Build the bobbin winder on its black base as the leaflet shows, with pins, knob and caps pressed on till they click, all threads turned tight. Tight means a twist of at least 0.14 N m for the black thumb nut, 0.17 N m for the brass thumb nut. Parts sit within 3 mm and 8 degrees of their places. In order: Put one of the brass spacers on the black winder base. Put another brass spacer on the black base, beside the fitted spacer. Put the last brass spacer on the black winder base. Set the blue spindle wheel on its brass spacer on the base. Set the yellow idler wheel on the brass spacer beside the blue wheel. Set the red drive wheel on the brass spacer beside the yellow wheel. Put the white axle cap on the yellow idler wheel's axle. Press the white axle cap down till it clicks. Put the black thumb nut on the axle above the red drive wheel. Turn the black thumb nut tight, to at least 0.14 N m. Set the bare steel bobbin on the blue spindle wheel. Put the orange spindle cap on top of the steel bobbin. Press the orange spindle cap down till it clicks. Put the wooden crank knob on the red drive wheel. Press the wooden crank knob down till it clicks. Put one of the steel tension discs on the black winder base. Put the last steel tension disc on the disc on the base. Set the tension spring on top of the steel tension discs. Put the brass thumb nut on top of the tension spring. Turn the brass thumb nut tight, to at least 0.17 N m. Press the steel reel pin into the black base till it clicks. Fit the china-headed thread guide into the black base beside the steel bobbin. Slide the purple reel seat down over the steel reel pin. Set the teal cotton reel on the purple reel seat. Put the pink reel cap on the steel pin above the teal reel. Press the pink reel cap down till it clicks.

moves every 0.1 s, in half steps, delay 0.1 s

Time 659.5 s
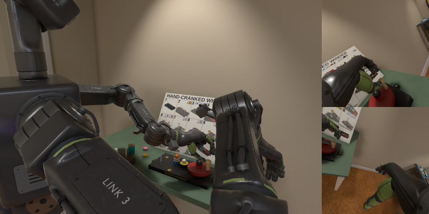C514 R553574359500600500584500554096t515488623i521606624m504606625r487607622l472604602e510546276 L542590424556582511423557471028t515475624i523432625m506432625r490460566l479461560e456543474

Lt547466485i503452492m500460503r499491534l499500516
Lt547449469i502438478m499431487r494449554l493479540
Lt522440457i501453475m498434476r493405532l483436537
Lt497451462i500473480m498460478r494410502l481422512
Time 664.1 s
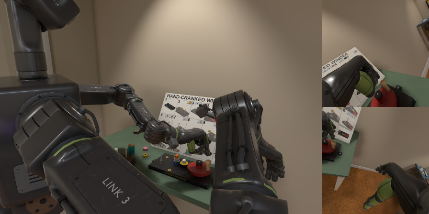C514 R553574359500600500584500554096t515488623i521606624m504606625r487607622l472604602e510546276 L542588425557582512423558472000t521456580i518455624m506457574r490460566l477461560e456542475

hold
hold
Li500499500
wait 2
Li500502500
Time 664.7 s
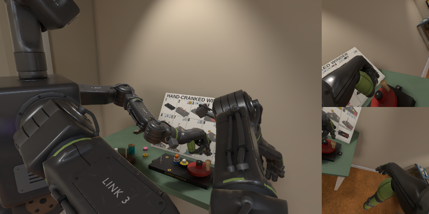C514 R553574359500600500584500554096t515488623i521606624m504606625r487607622l472604602e510546276 L542588425557581512423558472000t521456580i517452624m506457574r490460566l477461560e456542475

hold
hold
Lt500499502i500498501
Lt499502517i498482504
Lt497519538i497461504
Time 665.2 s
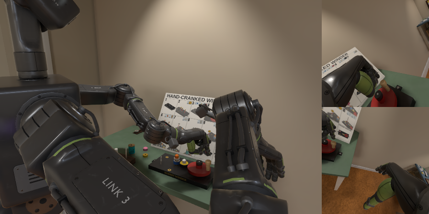C514 R553574359500600500584500554096t515488623i521606624m504606625r487607622l472604602e510546276 L542588425557581512423558472000t521456582i517452625m506457574r490460566l477461560e456542475

Lt495542541i498451500l501500500
Lt495552525i499455496
Lt497538507
Lt499519499
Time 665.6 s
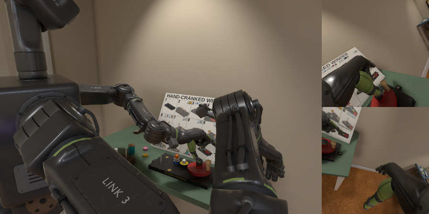C514 R553574359500600500584500554096t515488623i521606624m504606625r487607622l472604602e510546276 L542588425557581512423558472055t516499625i515401626m506457574r490460566l478461560e456542475

Lt500508499
hold
hold
L477498513494490508500t500486501i500511502
L453500526488480519500t500484501
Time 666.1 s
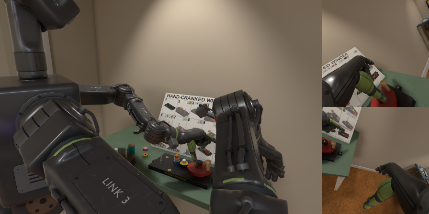C514 R553574359500600500584500554096t515488623i521606624m504606625r487607622l472604602e510546276 L542588425557581512423558472072t515512623i515394624m506457574r490460566l478461560e456542475

L443500532485478522500t500486498i500513501e482490522
L443500532483478523500t500491493i500511493e480488523
L443500532484476525500t500489485i500511489e482494519
L443502532484476525500t501490486i501511485e479494521
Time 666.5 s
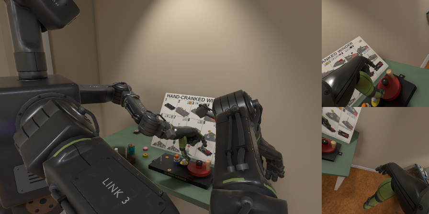C514 R553574359500600500584500554096t515488623i521606624m504606625r487607622l472604602e510546276 L531589431542590510421542454046t516494622i515411625m506457574r490460566l478461560e452541479

L441502533484476525500t500496499i500503499m500500499r500500499l501500499e476494524
L441502533484478525500t500500498i500501495m501500500e475496523
L441502533484478525500t498499496i500501495e475498520
L443502535485476522500t500499495i500501494m500500501e472496522
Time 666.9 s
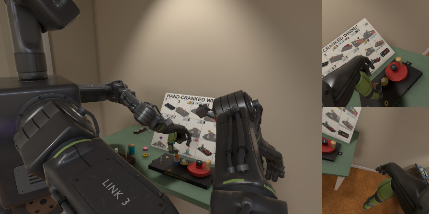C514 R553574359500600500584500554096t515488623i521606624m504606625r487607622l472604602e511546276 L518590438524597505425521437033t516486614i515419615m506456574r490460566l479461559e447540484

L441504542486474520500t500499497i500501496r500500501
L439504552488472519500i500501498
L438506566492468512500
L439506576497464505500t500500499e446502529
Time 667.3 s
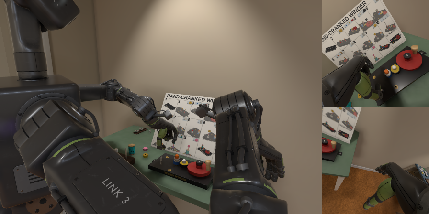C514 R553574359500600500584500554096t515488623i521606624m504606625r487607622l472604602e510546276 L505592446508600497437503422030t516484608i516422608m506457575r490460566l479461559e439540490

L439506581500464503500e442500528
L440506583501464501500e439498528
L441508584503464503500e439500525
L441506584503464503500e436500522
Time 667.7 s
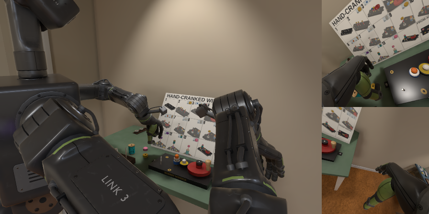C514 R553574359500600500584500554096t515488623i521606624m504606625r487607622l472604602e510546276 L492593464506600497460500408030t516484607i516422607m506456575r490460566l479461559e426541497

L441506584501464501500e434498519
L443506583501464501500e437494516
L441508584500464503500
L441506584500464503500
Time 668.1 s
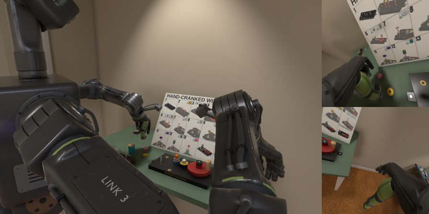C514 R553574359500600500584500554096t515488623i521606624m504606625r487607622l472604602e510546276 L480595482505600500486500401030t516484607i516422607m506456575r490460566l479461559e411540501

L443506583500464503500
L446506583500464503500
L455506588500464503500
L466506592501464501500e479494500
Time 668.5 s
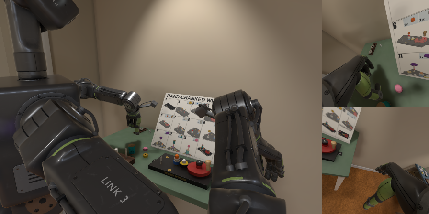C514 R553574359500600500584500554096t515488623i521606624m504606625r487607622l472604602e510546276 L468597500503600500513500401030t516484607i516422607m506456575r490460566l479461559e399540502

L477506595501464501500e497494500
L487506600501464501500e506498500
L490506600500464503500e518504500
L490506600500464503500e528506499
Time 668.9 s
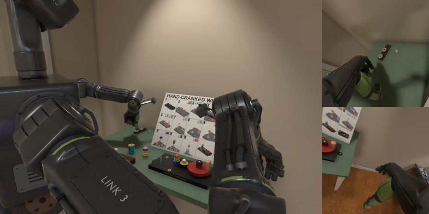C514 R553574359500600500584500554096t515488623i521606624m504606625r487607622l472604602e510546276 L463599521502600501540500408030t516484607i516422607m506456575r490460566l479461559e396539502

L490512597500464500500e533504498
L490520592500468500500
L494536562501478501500
L497546530501488501500
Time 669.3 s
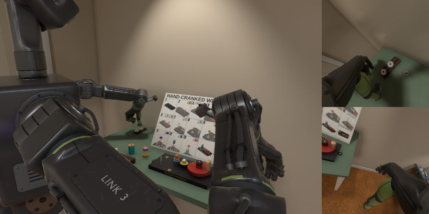C514 R553574359500600500584500554096t515488623i521606624m504606625r487607622l472604602e510545275 L461602543501600499562499422030t516484607i516422607m506456575r490460566l479461559e403540502

L498532507
L497510500
L499498499
hold
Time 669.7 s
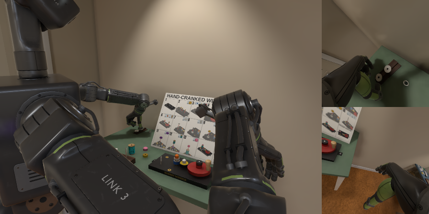C514 R553574359500600500584500554096t515488623i521606624m504606625r487607622l472604602e510545275 L461609547500600500566500425030t516484607i516422607m506456575r490460566l479461559e407544501

hold
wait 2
L500498497
hold
hold
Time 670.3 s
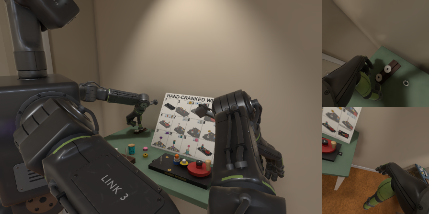C514 R553574359500600500584500554096t515488623i521606624m504606625r487607622l472604602e510546275 L461609547500600500566500425030t516484607i516422607m506456575r490460566l479461559e407544501

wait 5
L499504499
L499508499
L500510500
L500508500
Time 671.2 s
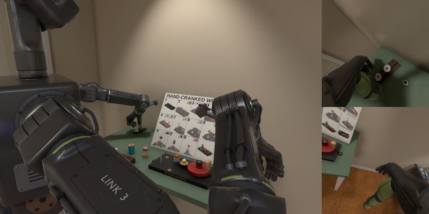C514 R553574359500600500584500554096t515488623i521606624m504606625r487607622l472604602e510546275 L461610546500600500566500425030t516484607i516422607m506456575r490460566l479461559e407544501

L499508499
L499508499
L497508500
L497508500
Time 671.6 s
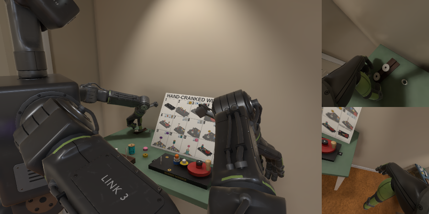C514 R553574359500600500584500554096t515488623i521606624m504606625r487607622l472604602e510546275 L461612546500600500566500425030t516484607i516422607m506456575r490460566l479461559e408545501

L499508499
L499508499
L499508499
L497508500
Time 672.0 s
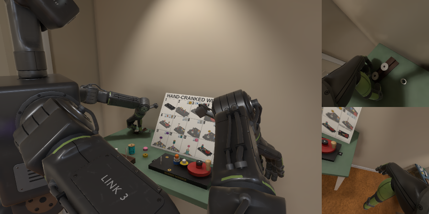C514 R553574359500600500584500554096t515488623i521606624m504606625r487607622l472604602e510546275 L461614546500600500566500425030t516484607i516422607m506456575r490460566l479461559e408546501

L499510499
L499510499
L499508499
L499498499
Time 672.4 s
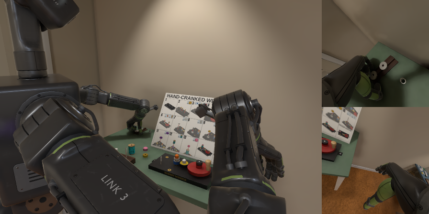C514 R553574359500600500584500554096t515488623i521606624m504606625r487607622l472604602e510546275 L461617546500600500566500425030t515484607i516422607m506456575r490460566l479461559e409547500

Lt501500500
hold
hold
hold
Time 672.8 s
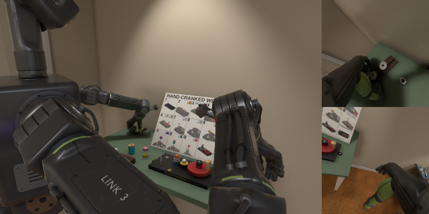C514 R553574359500600500584500554096t515488623i521606624m504606625r487607622l472604602e510546275 L461616546500600500566500425030t516484607i516422607m506456575r490460566l479461559e409547500

hold
L499490499
L500484500t501496500i501505501
L500486500t500495499
hold
Lt500496500i500505500
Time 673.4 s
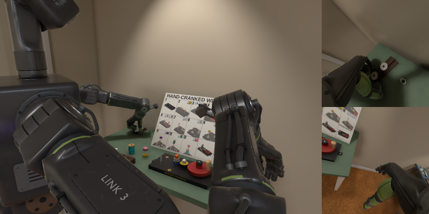C514 R553574359500600500584500554096t515488623i521606624m504606625r487607622l472604602e510546275 L461615546500600500566500425025t516481607i517426608m506456575r490460566l479461559e408547500

Li500505499
Li500505499
Lt501499500i501505500
Lt501497500i501505501
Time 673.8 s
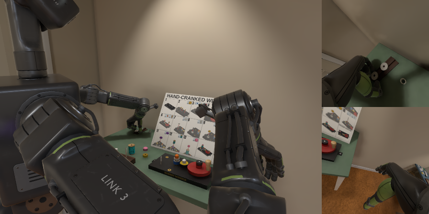C514 R553574359500600500584500554096t515488623i521606624m504606625r487607622l472604602e510546275 L461615546500600500566500425019t516477607i517431607m506456575r490460566l479461559e408547500

Lt501497500i501505501
Lt500496500i500505500
Lt500496500i500506500
Lt500499499i500501499
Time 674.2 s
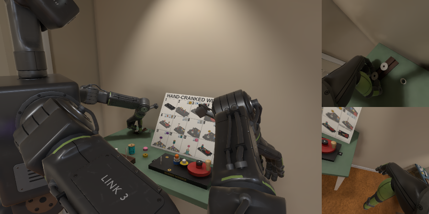C514 R553574359500600500584500554096t515488623i521606624m504606625r487607622l472604602e510546275 L461615546500600500566500425013t517474607i518437608m506456575r490460566l479461559e408547500

Lt500499499i501503498m500500499r500500499
Lt500497498i501504497m500500497r500500497l500500497
hold
Lt500497499i500505499m500500497r500500497
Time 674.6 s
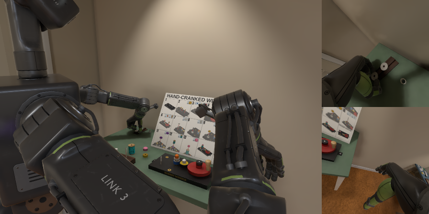C514 R553574359500600500584500554096t515488623i521606624m504606625r487607622l472604602e510546275 L461615546500600500566500425011t517473606i518438608m506456573r490460565l479461559e408547500

Lm500500497r500500497l501499498
Li501505498m500500497r500500497l501499498
Lm500500497r500500497l500499498
L499494499
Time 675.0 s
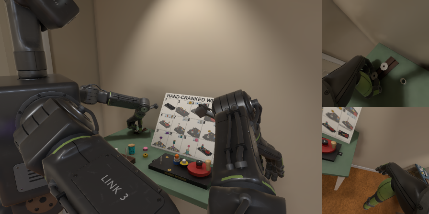C514 R553574359500600500584500554096t515488623i521606624m504606625r487607622l472604602e510546275 L461615546500600500566500425010t518472606i518438609m506456569r490460561l479460555e408547500

L499482499m500500497r500499498l500500498
L496470496500502500500
L483464475500510500500
L472466450500518500500m500499498r500499499l500499499
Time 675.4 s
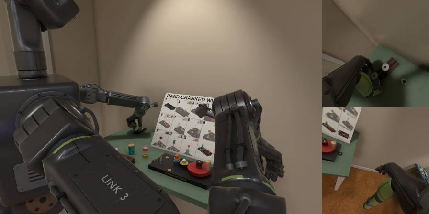C514 R553574359500600500584500554096t515488623i521606624m504606625r487607622l472604602e510546275 L461611546500600500566500425010t518472607i518438608m506456566r490459559l479460553e407545501

L479476428500526500500
L497486412500532500500
L520492405500536500500r499499499
L537494406500534500500e508496500
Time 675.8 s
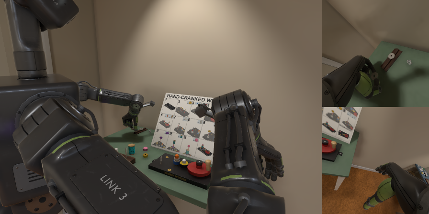C514 R553574359500600500584500554096t515488623i521606624m504606625r487607622l472604602e510545275 L458606532500600501551500414010t518472607i518438608m506455564r490459558l478459552e396543502

L545494406500534500500e527496500
L545492406497534500500
L544492405497534500500
L542492406500534500500
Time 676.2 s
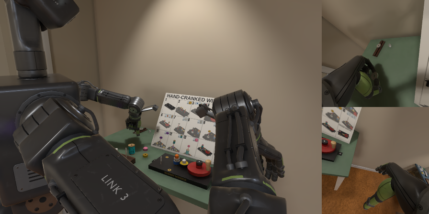C514 R553574359500600500584500554096t515488623i521606624m504606625r487607622l472604602e510546276 L467605512500600501527500404010t518472607i518438608m506455564r490458557l478459552e399543502

L542492406500534500500
L542492406499534501500e553502493
L544492408499534499500
L544492408499534499500
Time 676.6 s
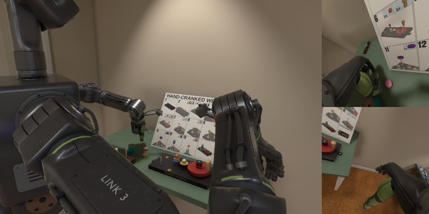C514 R553574359500600500584500554096t515488623i521606624m504606625r487607622l472604602e510546275 L476604491500600501502501400010t518472607i518438608m506455564r490458557l478459552e409545501

L542492406500534500500
L542492406500534500500e565506480
L542492409500534500500e568500474
L542492409500534500500e568500471
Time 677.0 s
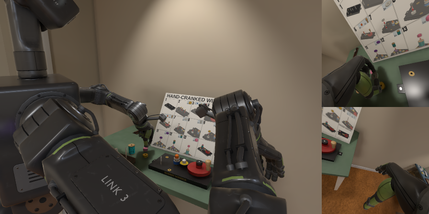C514 R553574359500600500584500554096t515488623i521606624m504606625r487607622l472604602e510546276 L486603471500600501476501403010t518472607i518438608m506455564r490458557l478459552e423546497

L542494409499534499500e566506466
L541494410497532500500e563506463
L534492424497526500500e553502466
L525494443500520500500e540498475
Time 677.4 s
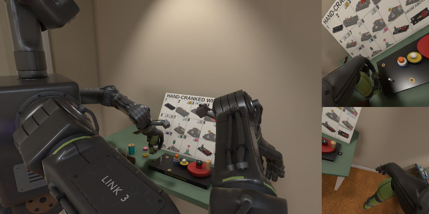C514 R553574359500600500584500554096t515488623i521606624m504606625r487607622l472604602e510545275 L495601451500600501453501412010t518472607i518438608m506455564r490458557l478459552e437547490

L512496471499512499500
L502498493499504499500
L497498503
hold
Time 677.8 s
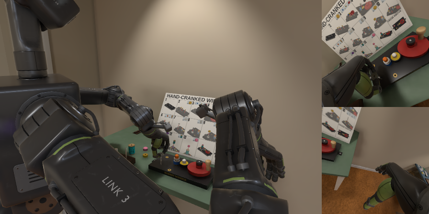C514 R553574359500600500584500554096t515488623i521606624m504606625r487607622l472604602e510546276 L499601443500600500444500417010t518472607i518438608m506455564r490458557l478459552e443547486

hold
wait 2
L496498501
hold
L497498503
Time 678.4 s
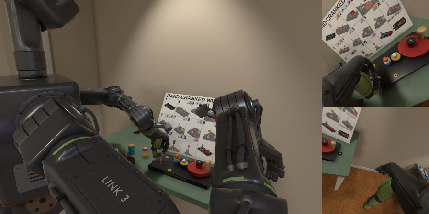C514 R553574359500600500584500554096t515488623i521606624m504606625r487607622l472604602e510546275 L499601443500600500444500417010t518472607i518438608m506455564r490458557l478459552e442547486

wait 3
L497498500
hold
hold
L497500500
L499504501
L499508501
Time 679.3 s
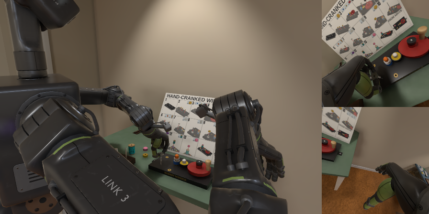C514 R553574359500600500584500554096t515488623i521606624m504606625r487607622l472604602e510546275 L499601443500600500444500417010t518472607i518438608m506455564r490458557l478459552e442547486

L499508501
L499508501
L499508501
L497506500
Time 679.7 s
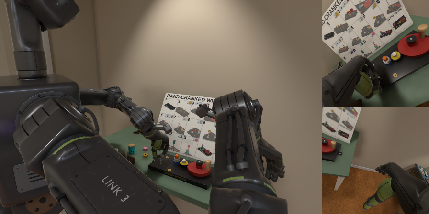C514 R553574359500600500584500554096t515488623i521606624m504606625r487607622l472604602e510546275 L499603444500600500444500417010t518472607i518438608m506455564r490458557l478459552e442548486

L497504500
L497504500
hold
hold
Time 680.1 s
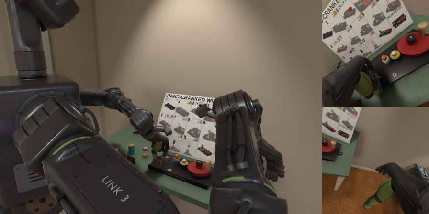C514 R553574359500600500584500554096t515488623i521606624m504606625r487607622l472604602e510546275 L499605444500600500444500417010t518472607i518438608m506455564r490458557l478459552e442549486

hold
L499500501
L499504501
L497506500
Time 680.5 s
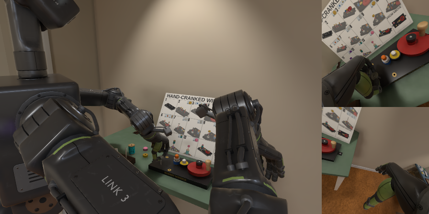C514 R553574359500600500584500554096t515488623i521606624m504606625r487607622l472604602e510546275 L499605444500600500444500417010t518472607i518438608m506455564r490458557l478459552e442549486

L497508500
L499508501
L499508501
L497508500
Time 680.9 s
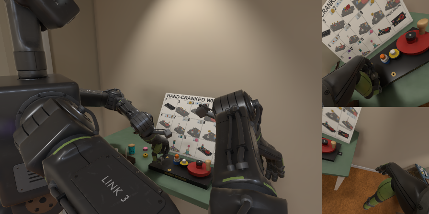C514 R553574359500600500584500554096t515488623i521606624m504606625r487607622l472604602e510546276 L499607444500600500444500417010t518472607i518438608m506455564r490458557l478459552e442550486

L497510500
L497510500
L499508501
L499508501
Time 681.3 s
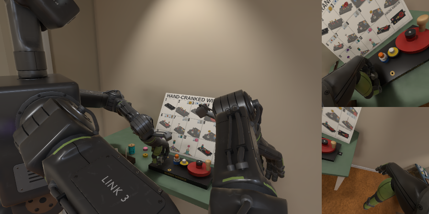C514 R553574359500600500584500554096t515488623i521606624m504606625r487607622l472604602e510546276 L499610444500600500444500417010t518472607i518438608m506455564r490458557l478459552e442551485

L497508500
L497508500
L497510500
L497510500
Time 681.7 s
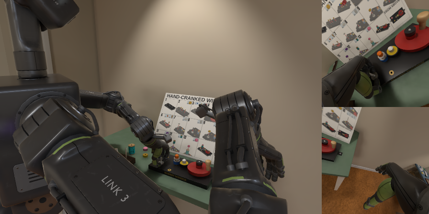C514 R553574359500600500584500554096t515488623i521606624m504606625r487607622l472604602e510546276 L499612444500600500444500417010t518472607i518438608m506455564r490458557l478459552e442553485

L499508501
L497498500
hold
L499498501
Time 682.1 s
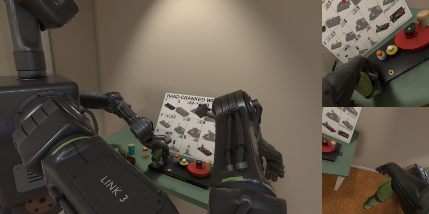C514 R553574359500600500584500554096t515488623i521606624m504606625r487607622l472604602e510546276 L499612443500600500444500417010t518472607i518438608m506455564r490458557l478459552e441553485

hold
hold
hold
Lt499499499i500503499
Lt500499500i500501500
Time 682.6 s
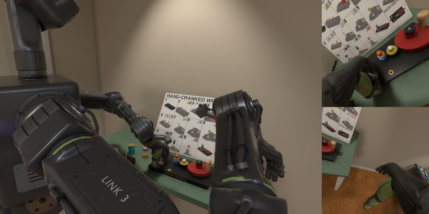C514 R553574359500600500584500554096t515488623i521606624m504606625r487607622l472604602e510546276 L499612444500600500444500417010t518472607i518438608m506455564r490458557l478459552e441553485

Lt500502500i500498500
Lt500504500i500496500
Lt499507501i499492500m500500502r500501502l500501501
Lt499505500i499492500m500499504r500502503l501502503
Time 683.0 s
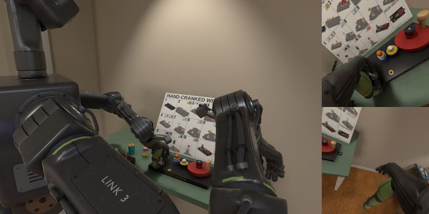C514 R553574359500600500584500554096t515488623i521606624m504606625r487607622l472604602e510546276 L499612444500600500444500417013t518474607i518436608m506455564r490458557l478459552e441553485

Lt500501500i499493500m500499506r501503504l501502503
Lt500499499m500501510r500501505l501501505
Li499498500r500500504l500500504
Lm500501504r500499503
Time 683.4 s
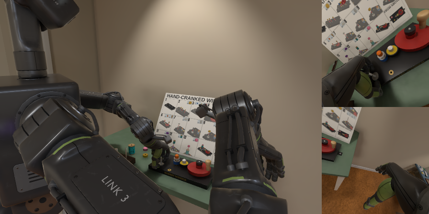C514 R553574359500600500584500554096t515488623i521606624m504606625r487607622l472604602e510546276 L499612444500600500444500417021t517477607i517428607m506455571r490461562l479461556e441553485

Lt500499500i499500500r500500502l500500502
Li500501500m500500499r500500502
hold
L497490500i500502500
L497476500
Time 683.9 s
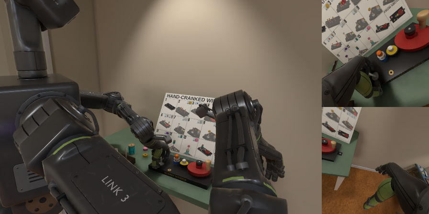C514 R553574359500600500584500554096t515488623i521606624m504606625r487607622l472604602e510546276 L499612444500600500444500417019t517476606i517428607m506456574r490460566l479461559e441553485

L488462508500498500500t499508500i499493500
L469456519500492500500i499493500
L447460537500486500500
L425478551500480500500e447476537
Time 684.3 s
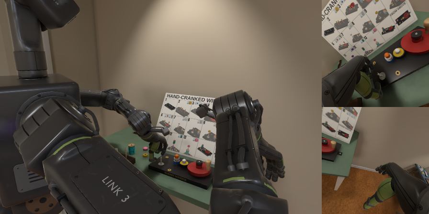C514 R553574359500600500584500554096t515488623i521606624m504606625r487607622l472604602e510546275 L495604446500600500448500415028t516483607i516423607m506456574r490460566l479461559e440550487

L413494562500476500500e434466543
L413500567500476500500e423476539
L423500573500476503500e414486536
L441498587500474503500e412482530
